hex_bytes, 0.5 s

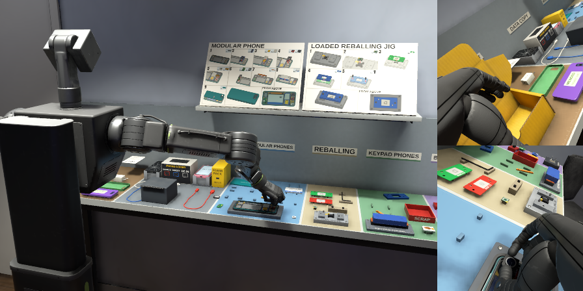R 219 634 1450, 10 93 36, 96 0 -27, 7, tips 14 25 91, 15 51 92, 5 37 53, -8 35 47, -18 34 43. L -754 496 1611, 33 94 6, -71 29 -64, 81, tips 13 10 103, 18 -89 104, 3 -89 105, -11 -90 102, -24 -88 86. Base. Camera 667, 0 26 96, 100 0 0

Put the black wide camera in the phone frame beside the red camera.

7DB7FE86A7F381981BFFF800800800800800800800800800800800800800800800800800800800800800000800800800800800800800800800800800800800800800800800800
